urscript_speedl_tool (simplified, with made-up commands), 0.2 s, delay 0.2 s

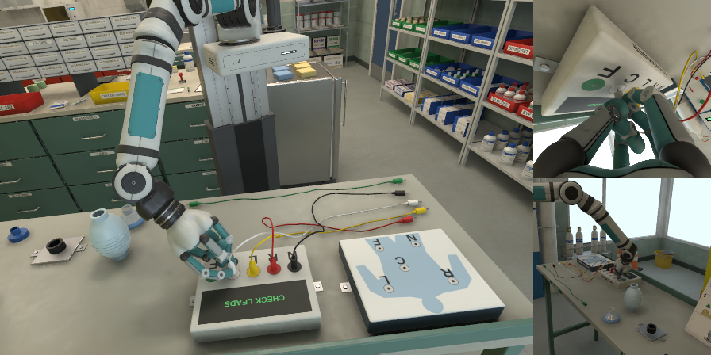R -123 476 410, 62 77 -17, 77 -63 -9, 22, tips 0 31 91, 8 1 140, -3 -10 125, 8 -13 108, -15 -1 144. Base. Camera 1381, -5 54 84, 100 10 0

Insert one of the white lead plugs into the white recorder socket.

speedl(in_tool([0.008, -0.016, 0.014, 0.00, 0.00, 0.00]), a=5)
rq_move(209)
set_thumb([0.000, 0.000, 0.000])
set_index([0.000, 0.000, 0.000])
set_middle([0.000, 0.000, 0.000])
set_ring([0.000, 0.000, 0.000])
set_little([0.000, 0.000, 0.000])
set_base([0.000, 0.000, 0.00])
